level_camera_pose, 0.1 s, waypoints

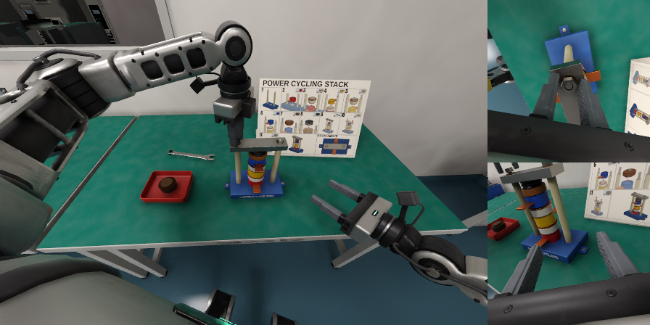R 214 360 241, -60 17 78, 79 0 61, 68. L -19 270 354, 0 100 0, 42 0 91, 25. Base. Head 17 46. Camera 490, 0 72 70, 100 0 0
R553590310440517578579500561068 L495568339500600500542500591025 B500500500 E500500

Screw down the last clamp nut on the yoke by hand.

R554590310440516578580500561068 L495568339500600500475500597025 E499499
